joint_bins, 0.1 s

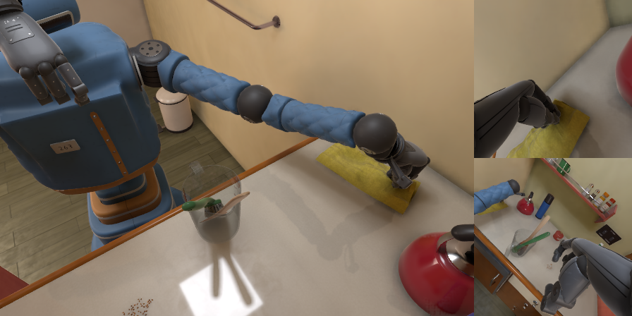R joints 146 6 -75 88 -80 94 -112, 409 80 315, 0 0 -100, 94 35 0, 28, tips 17 16 108, 27 77 109, 6 44 75, -13 40 66. L joints 90 39 -27 36 -2 -93 62, 638 677 41, -1 8 -100, -1 -100 -8, 0, tips 16 -43 124, 24 -51 125, 6 -52 125, -13 -47 121. Torso joints 232. Camera 897 199 602, -64 22 -74, 38 92 -5

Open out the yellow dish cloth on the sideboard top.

128 128 128 128 128 128 128 75 128 128 128 128 128 128 128 128 128 128 128 128 128 128 127 133 127 124 127 0 128 128 128 128 128 128 128 128 128 128 128 128 128
